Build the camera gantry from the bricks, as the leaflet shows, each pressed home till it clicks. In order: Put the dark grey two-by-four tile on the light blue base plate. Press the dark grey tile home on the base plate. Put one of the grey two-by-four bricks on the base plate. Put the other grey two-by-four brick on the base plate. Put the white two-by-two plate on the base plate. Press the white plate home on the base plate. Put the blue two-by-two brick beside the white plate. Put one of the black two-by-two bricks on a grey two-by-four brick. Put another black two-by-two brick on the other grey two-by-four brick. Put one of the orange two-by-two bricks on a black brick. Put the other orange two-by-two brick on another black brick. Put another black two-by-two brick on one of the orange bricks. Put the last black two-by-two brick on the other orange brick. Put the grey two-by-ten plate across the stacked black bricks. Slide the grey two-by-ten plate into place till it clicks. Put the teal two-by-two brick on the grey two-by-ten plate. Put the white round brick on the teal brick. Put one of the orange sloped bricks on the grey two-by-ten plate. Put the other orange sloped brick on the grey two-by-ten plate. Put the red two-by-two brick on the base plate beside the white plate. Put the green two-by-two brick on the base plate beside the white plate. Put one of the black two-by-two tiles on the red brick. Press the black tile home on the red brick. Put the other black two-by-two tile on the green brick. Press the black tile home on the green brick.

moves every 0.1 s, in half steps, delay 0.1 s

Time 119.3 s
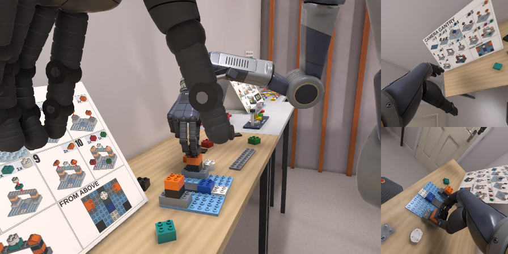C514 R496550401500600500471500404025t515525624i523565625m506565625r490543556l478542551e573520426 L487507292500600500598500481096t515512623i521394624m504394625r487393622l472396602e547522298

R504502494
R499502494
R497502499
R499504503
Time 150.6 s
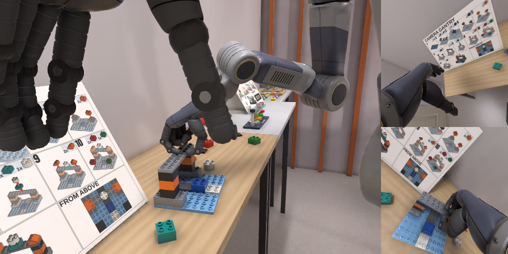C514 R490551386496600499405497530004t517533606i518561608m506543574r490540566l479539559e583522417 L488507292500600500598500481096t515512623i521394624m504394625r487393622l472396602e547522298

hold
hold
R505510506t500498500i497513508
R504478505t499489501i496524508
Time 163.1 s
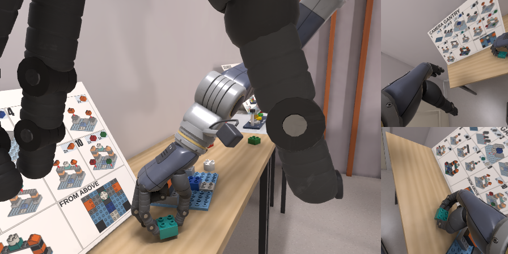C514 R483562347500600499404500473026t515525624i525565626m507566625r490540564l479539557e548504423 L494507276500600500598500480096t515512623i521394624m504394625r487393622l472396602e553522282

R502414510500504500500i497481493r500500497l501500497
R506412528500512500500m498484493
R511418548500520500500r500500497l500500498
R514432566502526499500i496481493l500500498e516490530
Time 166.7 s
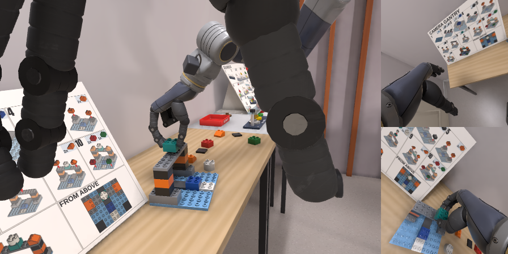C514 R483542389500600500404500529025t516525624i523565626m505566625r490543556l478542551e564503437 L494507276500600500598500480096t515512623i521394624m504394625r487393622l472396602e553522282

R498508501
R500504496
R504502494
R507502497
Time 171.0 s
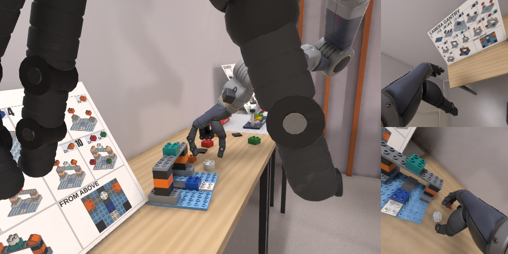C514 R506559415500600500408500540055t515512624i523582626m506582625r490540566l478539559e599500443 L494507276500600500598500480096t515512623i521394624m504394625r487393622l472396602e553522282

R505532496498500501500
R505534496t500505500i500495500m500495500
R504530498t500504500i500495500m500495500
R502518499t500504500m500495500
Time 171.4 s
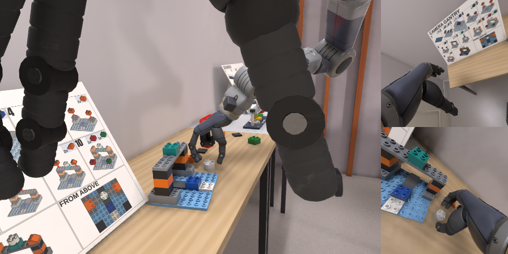C514 R506565415500600499408500540046t515516624i524578625m506577625r490540566l478539559e600501441 L494507276500600500598500480096t515512623i521394624m504394625r487393622l472396602e553522282

Rt500504500i500495500m500495500
Rt500504500i500496500m500495500
Rt499504500i500496500m500495500
Rt499504500i500496500m500495500
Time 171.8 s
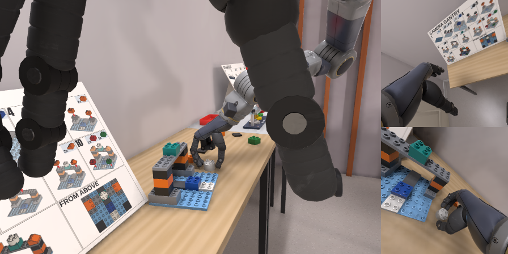C514 R506567415500600499408500540035t516521624i524572625m506571625r490540566l478539559e600502441 L494507276500600500598500480096t515512623i521394624m504394625r487393622l472396602e553522282

Rt500504500i500496500m500495500
Rt500504500i500496500m500495500
R502496499t500499500i500496500m500501500
R502478499t500499500i500496500
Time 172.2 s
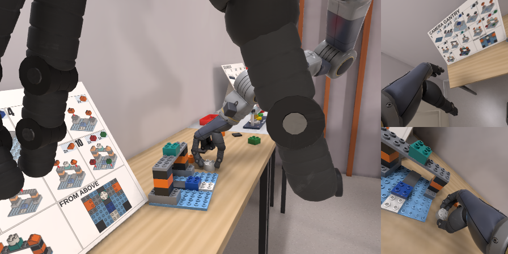C514 R506567415500600499408500540027t515524625i524567625m506566626r490540566l478539559e600502441 L494507276500600500598500480096t515512623i521394624m504394625r487393622l472396602e553522282

R502454499t500502499i500501500m500499499
R498430495t501516497i499496499m500492498r500500499l501501499
R492414488500498500500t502524493i498492497m500488496r500500497l501501497
R480410476500494500500t502519495m500490497e459494516
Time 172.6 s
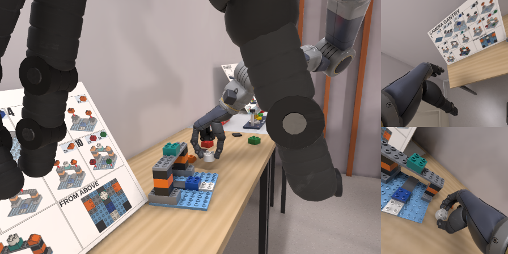C514 R506558414500600499408500540026t515525624i524566625m506566625r490540566l478539559e600500443 L494507276500600500598500480096t515512623i521394624m504394625r487393622l472396602e553522282

R467416462500492500500t502521494i499489497m499488496r500500497l501500497e436502509
R457426449500490500500t502524493i499488497m499487495r500500497e419510500
R449434442500488500500t502526491i498487496m499486494l500500498e405508493
R445442437500488500500t502527491i498487496r500500497l500500498e397500490
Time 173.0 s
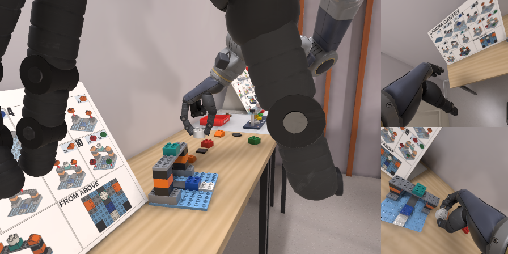C514 R498538405500600499406500533024t515526624i524565625m506565625r490540562l479539555e582500444 L494507276500600500598500480096t515512623i521394624m504394625r487393622l472396602e553522282

R444454435501486502500l500500498e398492487
R451484441501488502500t502528490m500486494r500501497l500501498
R459514453500490500500i498486495l500501498
R477530473t502531488i497484495m500484493r500501498
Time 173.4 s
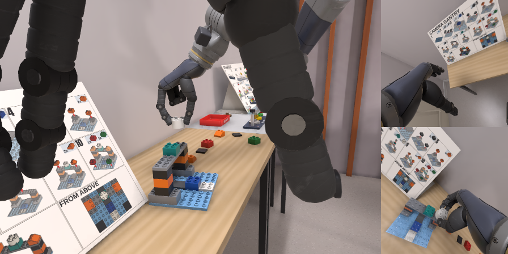C514 R487531393500600500403500525023t515526624i524565625m506565625r490540559l479540553e566500441 L494507276500600500598500480096t515512623i521394624m504394625r487393622l472396602e553522282

R494530492501498502500t503533487i497484494m499483492r500501498l500501499
R502520499
R504508500i498483494r499501499l500501499
hold
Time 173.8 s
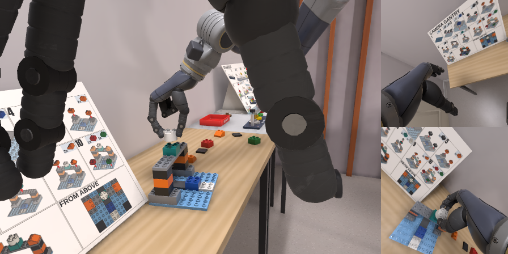C514 R484537389500600500403500523023t515527624i523565625m505565625r490542556l478541551e564501439 L494507276500600500598500480096t515512623i521394624m504394625r487393622l472396602e553522282

R502500499
hold
hold
hold
R501506502
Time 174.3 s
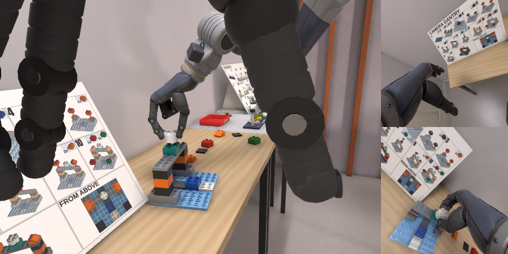C514 R484537389500600500403500523023t515527624i524565625m505565625r490542556l478542551e564501439 L494507276500600500598500480096t515512623i521394624m504394625r487393622l472396602e553522282

R500512500
R498510501
R498506501
R502504504
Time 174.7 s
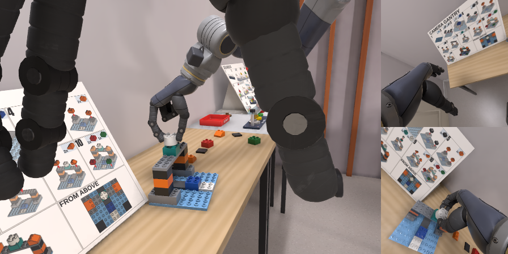C514 R483539389500600500403500522023t515527624i524565625m505565625r490542556l478542551e565502438 L494507276500600500598500480096t515512623i521394624m504394625r487393622l472396602e553522282

R506504504
R509504500
R506502495
R503502492
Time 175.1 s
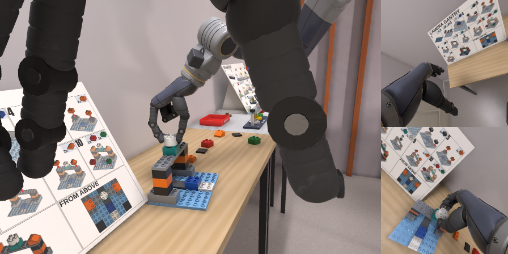C514 R484539390499600500403499523023t515527624i525565625m505565625r490542556l478542551e566502438 L494507276500600500598500480096t515512623i521394624m504394625r487393622l472396602e553522282

R499502492
R497504497
R497504503e496492506
R501504506e501494506
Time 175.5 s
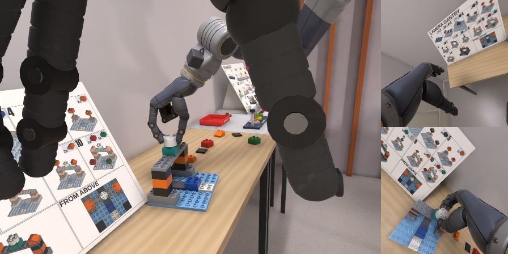C514 R483539389500600500403500522023t515527624i525565625m505564625r490542556l478542551e565502438 L494507276500600500598500480096t515512623i521394624m504394625r487393622l472396602e553522282

R504506505
R505516502t502533487r500501500
R504524500
R504520500
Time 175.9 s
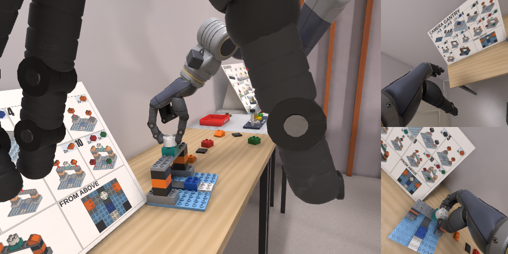C514 R483540389499600500403499522023t515527624i525565625m505565625r490542556l478542551e565502439 L494507276500600500598500480096t515512623i521394624m504394625r487393622l472396602e553522282

Rt504534486i497485495
hold
hold
R505508502t502526491i498488496m500488495
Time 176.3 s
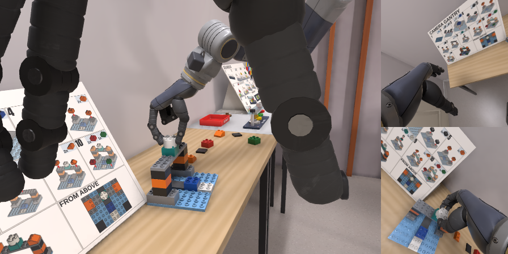C514 R483540389498600500403498522023t515527624i524565625m505564624r490543556l478542551e566502438 L494507276500600500598500480096t515512623i521394624m504394625r487393622l472396602e553522282

R505500502t501509498i499496499m500496499
R503498501t500499500i500501500m500501500
R503494501t500498500i500502500m500501500
R505476502t500497500i500503500m500503500
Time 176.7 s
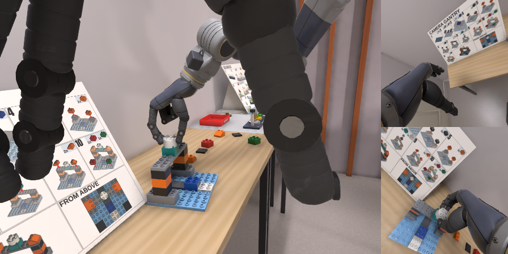C514 R483540389500600500403500522025t515525624i524566625m505566625r490543556l478542551e565502438 L493507276500600500598500480096t515512623i521394624m504394625r487393622l472396602e553522282

R507456506t500497500i500504500m500503500
R515454533500504500500t500489500i500512500m500512500r500499502l500498504e510482522
R527466565500508500500t500488500i500513500m501513500r500498506l500499503e540484530
R534488585500512500500t500491500r500499504l501498506e568492529
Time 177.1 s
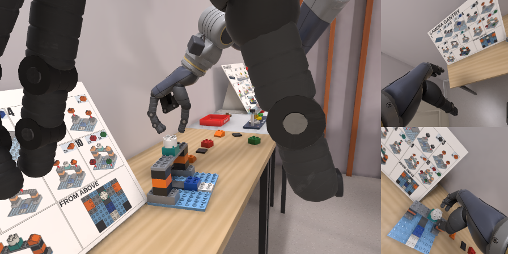C514 R485533393500600500403500524036t515520624i524572625m505571625r490542557l478541551e566500441 L494507276500600500598500480096t515512623i521394624m504394625r487393622l472396602e553522282

R538508593499514498500m501505500l501500503e582498520
R538518595500514500500t500499500r500500502l500500503e585496514
R538522593500512500500l500500502e584492510
R538522593500512500500r500500502e578490507
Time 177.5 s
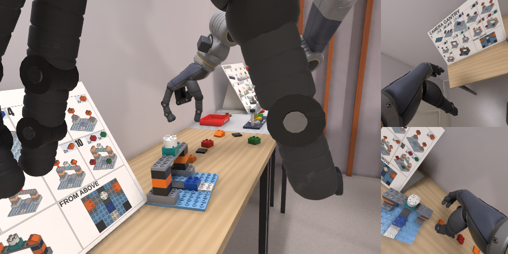C514 R492533413499600500406500533055t515511624i524582625m506582625r490541561l478540557e583499446 L494507276500600500598500480096t515512623i521394624m504394625r487393622l472396602e553522282

R538524595500514500500r500500502e572488503
R538524593500514500500r500500502l501500501
R538522593502514499500r500500502
R538522593502514499500l501500501
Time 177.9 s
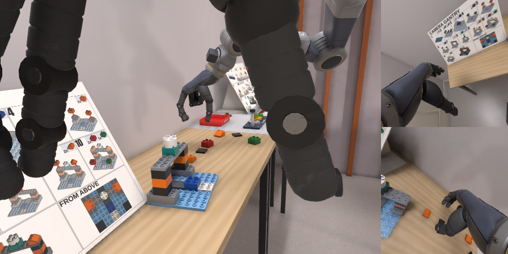C514 R501539436500600500410500544055t515511624i524582625m506582625r490541564l479540559e602496446 L494507276500600500598500480096t515512623i521394624m504394625r487393622l472396602e553522281

R538522595500514500500r500499501
R538522593500512500500r500499501e538480501
R538522593500512500500e530478504
R538522593500514500500e525482502
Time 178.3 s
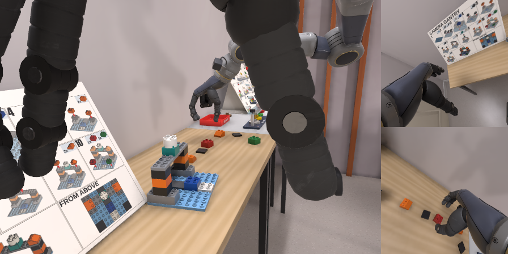C514 R508544455500600500414500551055t515511624i524582625m506582625r490540566l479539559e610493446 L494507276500600500598500480096t515512623i521394624m504394625r487393622l472396602e553522281

R538522595500514500500
R538524593500514500500
R536526589502514499500
R533530582502512499500e501492506
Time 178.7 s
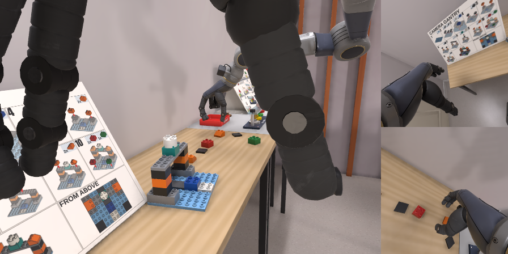C514 R517550479500600499421501561055t515511624i524582625m506582625r490540566l479539559e614489446 L494507276500600500598500480096t515512623i521394624m504394625r487393622l472396602e553522282

R530534570501510502500e496494506
R520532544501506502500
R508526518
R504516505502502499500
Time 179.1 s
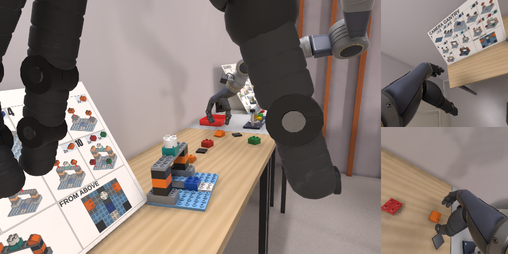C514 R522557491500600499425500566055t515511624i524582625m506582625r490540566l479539559e614488447 L494507277500600500598500480096t515512623i521394624m504394625r487393622l472396602e553522282

R502508499
hold
hold
hold
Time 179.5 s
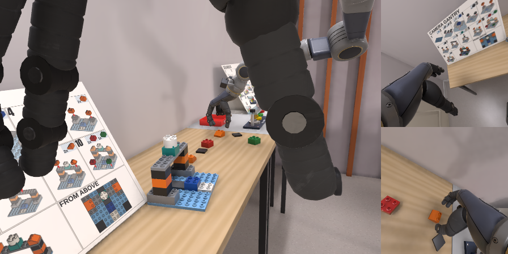C514 R522559492500600500425500566055t515511624i524582625m506582625r490540566l479539559e613490447 L494507276500600500598500480096t515512623i521394624m504394625r487393622l472396602e553522282

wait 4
R500498496
hold
hold
hold
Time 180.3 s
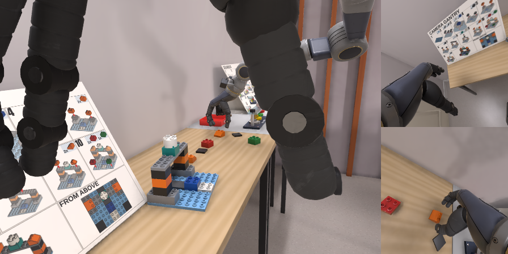C514 R522559492500600500425500566055t515511624i524582625m506582625r490540566l479539559e613490446 L494507276500600500598500480096t515512623i521394624m504394625r487393622l472396602e553522282

R505512496t500505500i500495500m500495500
R506528493501498502500
R505534496t500505500i500495500
R501530497t500504500i500495500m500496500
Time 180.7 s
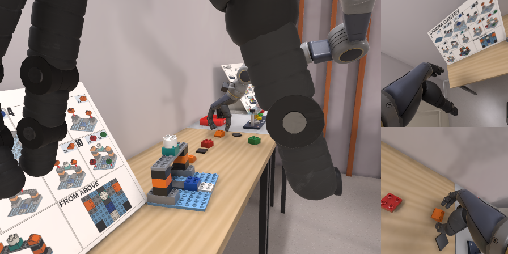C514 R522565491500600500425500566046t515516624i524577625m506577625r490540566l479539559e612492445 L494507276500600500598500480096t515512623i521394624m504394625r487393622l472396602e553522282

R501516497500500500500t500504500i500495500m500496500
R502504499t500504500i500495500m500496500
Rt500504500i500496500m500496500
Rt500504500i500496500m500496500
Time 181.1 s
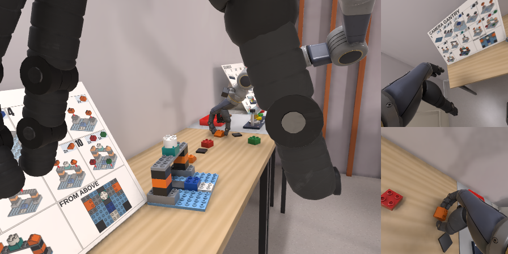C514 R522567491500600500425500566036t515520624i524571625m506572625r490540566l479539559e611493444 L494507276500600500598500480096t515512623i521394624m504394625r487393622l472396602e553522282

Rt500504500i500496500m500496500
R501498497t500504500i500496500m500496500
Rt500504500i500496500m500496500
R501494497t500499500i499500500m500496500
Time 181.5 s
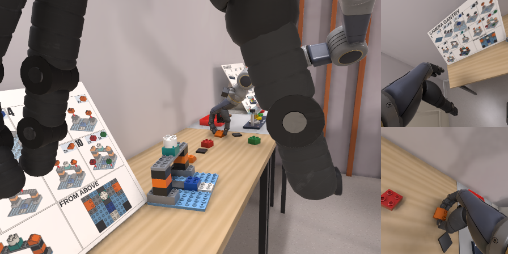C514 R522567491500600500425500566029t515523625i524567625m506568625r490540566l479539559e612493444 L494507276500600500598500480096t515512623i521394624m504394625r487393622l472396602e553522282

R501476497t500507498i499497499m500498499
R499452494t501521494i498491497m500493497r500500497l500500498e511480510
R491438471500496500500t503534488i498485495m499487494
R483434442500494500500t504534487i498483495m499485494r500500497l501500497
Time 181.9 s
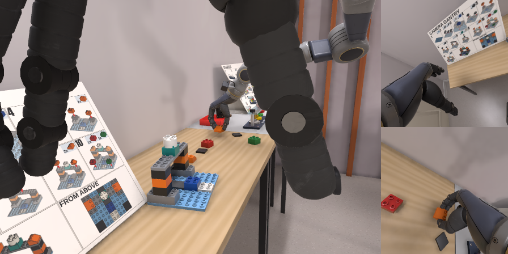C514 R522560490500600500425500566026t515525624i523567625m506567625r490540564l479540558e613491445 L494507277500600500598500480096t515512623i521394624m504394625r487393622l472396602e553522282

R473444422500492500500m499484493r500500497
R468456409500490500500i498482494l501500498e499504498
R465466404500488500500r500500497l500500498
R467470403499488498500l500500498
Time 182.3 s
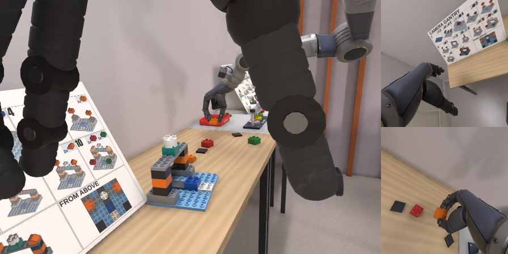C514 R514548470499600500419499559025t515526624i524567625m506567625r490540561l479540555e614491444 L494507276500600500598500480096t515512623i521394624m504394625r487393622l472396602e553522282

R467470403499488498500r500501497l500500498
R467470403500488500500
R466472401498488501500r500501498l500501498e465514505
R464472402500488500500e456510509
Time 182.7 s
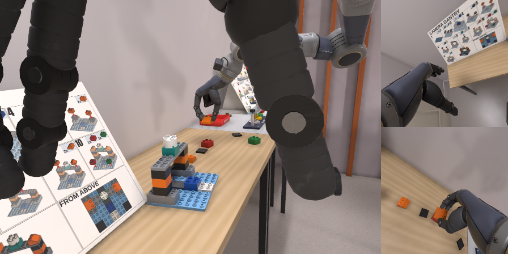C514 R507542448500600500414500552025t515526624i524567625m506567625r490541558l479540553e608495444 L494507276500600500598500480096t515512623i521394624m504394625r487393622l472396602e553522282

R465470404500488500500e448514506
R467470403500488500500r500501499l500501499e440516503
R467472403500488500500e433516502
R467470403500488500500e426514501
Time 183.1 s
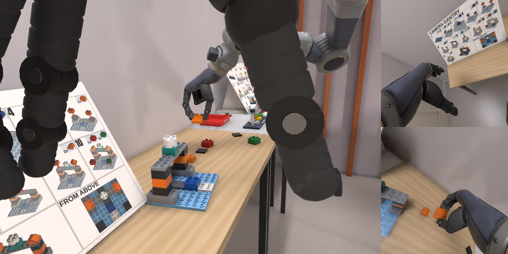C514 R500536429500600500411500545025t515526624i524567625m506567625r490541557l478541552e599498445 L494507276500600500598500480096t515512623i521394624m504394625r487393622l472396602e553522282

R467470403498488501500r499501499e418510498
R465472404498488501500
R465472404500488500500
R467472403500488500500
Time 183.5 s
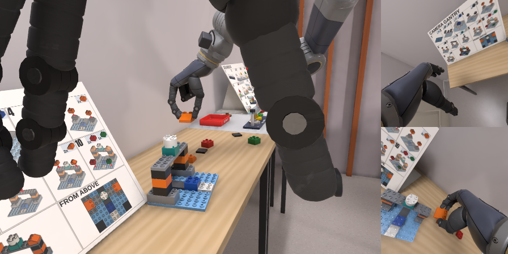C514 R492530408500600500407500537025t515526624i524567625m506567625r490542556l478541551e581500444 L494507276500600500598500480096t515512623i521394624m504394625r487393622l472396602e553522282

R467472403500490500500e400492477
R467478403500490500500e403486474
R468496405500488500500e415492464
R471520412500488500500e437500458
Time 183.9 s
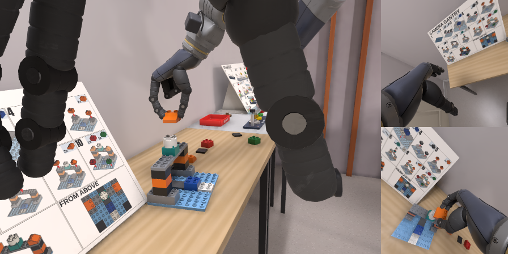C514 R485525387500600500404500529025t515526624i524567625m506567625r490542556l478541551e559499439 L494507276500600500598500480096t515512623i521394624m504394625r487393622l472396602e553522282

R478550437499492503500e473510469
R489570466499496503500
R499562487
R504540498
